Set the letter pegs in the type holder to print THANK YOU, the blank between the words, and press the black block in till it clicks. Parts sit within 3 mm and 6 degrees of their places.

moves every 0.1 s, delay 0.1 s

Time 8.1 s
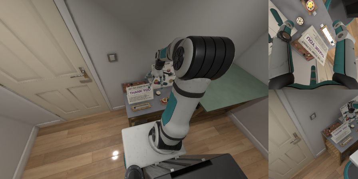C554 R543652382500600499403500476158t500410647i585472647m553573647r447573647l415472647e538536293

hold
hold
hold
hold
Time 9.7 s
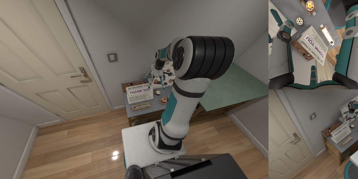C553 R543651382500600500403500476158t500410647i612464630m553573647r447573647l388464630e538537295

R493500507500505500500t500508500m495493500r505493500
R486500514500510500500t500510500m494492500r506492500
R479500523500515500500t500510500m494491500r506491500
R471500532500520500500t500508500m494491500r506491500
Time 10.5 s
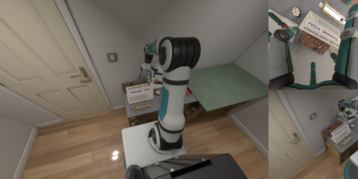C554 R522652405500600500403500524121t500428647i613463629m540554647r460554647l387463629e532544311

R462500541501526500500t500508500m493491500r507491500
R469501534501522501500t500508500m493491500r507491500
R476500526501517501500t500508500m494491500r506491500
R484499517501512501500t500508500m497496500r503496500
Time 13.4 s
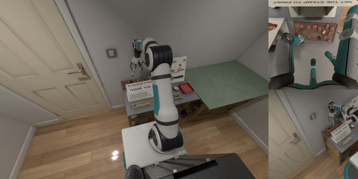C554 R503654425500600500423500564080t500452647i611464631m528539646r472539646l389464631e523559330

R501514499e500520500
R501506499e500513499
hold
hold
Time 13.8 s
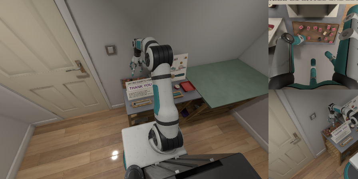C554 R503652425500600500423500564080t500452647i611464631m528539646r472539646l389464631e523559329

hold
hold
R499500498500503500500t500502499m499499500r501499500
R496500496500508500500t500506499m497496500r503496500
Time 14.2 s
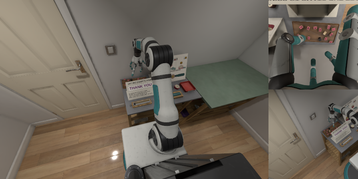C554 R503652425500600500423500564080t500452647i611464631m528539646r472539646l389464631e523559329

R492501493501515500500t500509500m495494500r505494500
R488502490501522500500t500511500m494492500r506492500l499499498
R484503487501530500500t500511500m493491500r507491500
R479504485501537501500t500511500m493491500r507491500
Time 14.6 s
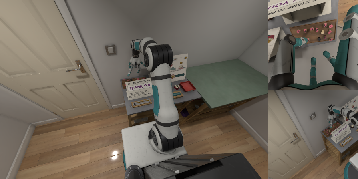C554 R498653422500600501443499582062t500462647i611464631m523532646r477532646l389464631e522558328

R476505482501542501500t500511500m493491500r507491500
R475506481501544500500t500504500m494491500r506491500
R475508481501545500500t500505500m498496500r502496500
R474509483502545500500t500503500m497496500r503496500
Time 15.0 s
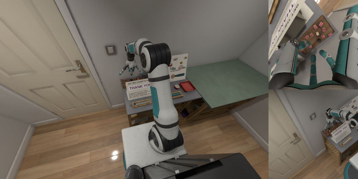C554 R488656415501600503502497600039t500473646i611464631m516522647r484522647l391464633e518555324

R474511484502545500500t500503499i501500499m499499499r501499499l496499497
R474515485501544500500t500502499i499500501m499498499r501498499l498500498
R474518486501544500500t500499500i501499498m500499500r500499500l496499496
R475522488501544499500t500501500i501499499m499499500r501499500l499500499
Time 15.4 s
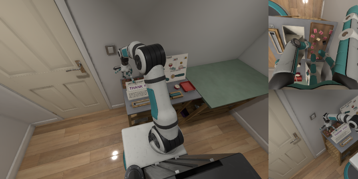C554 R476662408504600503564495577033t500476646i610464632m514520646r486520646l390464632e513555322

R478526492501543499500i500500499l502501501
R485533499500539500500i500501500l504501504
R493537506500533501500t500499501i503499497m500500501r500500501l498499498
R501539509500526501500t500501500i502499498m500499500r500499500l497499498
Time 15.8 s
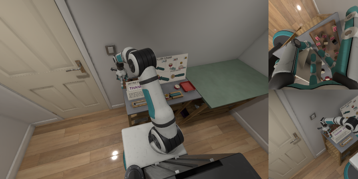C554 R468675406507600501596494527031t500477646i610465632m514519646r486519646l391465632e506561326

R505536508501520500500i499500501l499500499
R506530505501515500500t500501500i501500499l498499498
R505522503501510501500
R504513501501506501500
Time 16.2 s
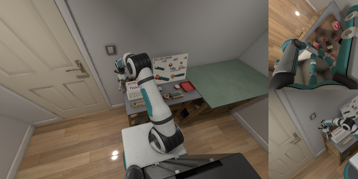C554 R469690409506600499600494499030t500477646i611464631m514519646r486519646l388464630e504571332

R503507500500504500500t500499500
hold
hold
R501499499
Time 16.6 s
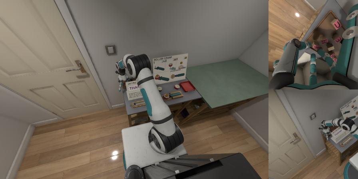C554 R470693410506600499600494494031t500476646i613464629m514519646r486519646l387463629e503573334

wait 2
R503501501
R504503502
R506507503501499500500
R506509503
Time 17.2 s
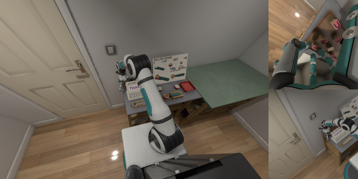C554 R471695410506600499600494494031t500476646i613464629m514519646r486519646l387463629e504574335

R505511501
R503511500
R501508500
R501504500t500501500
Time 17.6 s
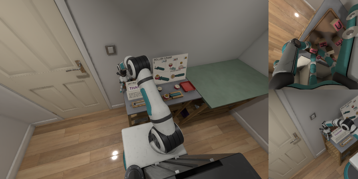C554 R472700411506600500600494495031t500476646i613464629m514519646r486519646l387463629e504576336

Rt500504500m498497500r503497500
R502500499
R502499500t500504500m498497500
Rt500504500m497497500r502496500
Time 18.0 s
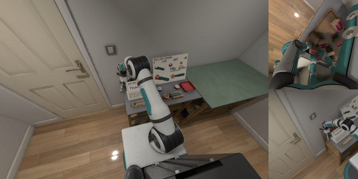C554 R472701411506600500600494495025t500480646i613464629m512517646r488517646l387463629e503577337

Rt500501500i500500501m499499500r500499500
Rt500501499i497501503m499499499r501499499l502501502
R501498499t500502499i495501504m499498499r502498499l503501503
R500494498i496501503
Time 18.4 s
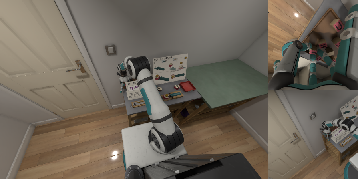C554 R472700411506600500600494495022t500481646i611464631m511515646r489515646l388463630e504577337

R500488497500499501500m499499500r501499500l503501502
R499478496500497501500
R498468495500495500500l501501501
R496457493500493500500i504499497l503501502
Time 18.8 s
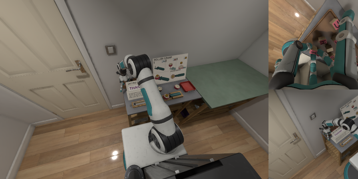C554 R472694410506600500600494498021t500482646i605466636m511515647r489515646l392465633e504574335

R498449490500491500500
R505444488500488500500
R513443487499484500500
R522445486499479500500
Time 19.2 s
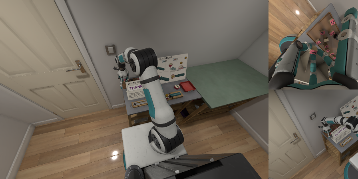C554 R471675407506600501599494511021t500482646i608465634m511515647r489515646l394466635e507562326

R529450485500475500500
R536460480500474500500
R539471473499473499500
R541486466499473499500
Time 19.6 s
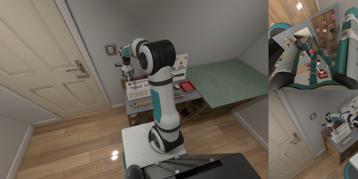C554 R483654400505600503589494544021t500482646i609465633m511515647r489515646l395466635e516548313

R542499461500474500500
R543511460500475500500
R542520462499476500500
R540530467499480499500
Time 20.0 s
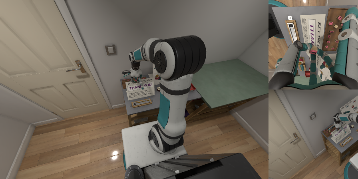C553 R500653385503600505565494575021t500482646i609465633m511515647r489515646l395466635e526538298

R537538473500484499500
R534543479500487500500
R532545483500490500500
R530544485500492499500
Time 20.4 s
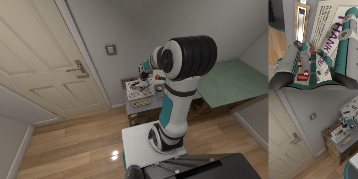C553 R516669373502600506544494590021t500482646i609465633m511515647r489515646l395466635e530537297

R526540487500492499500
R521532489500494500500
R517524492500496500500
R512516494500497500500
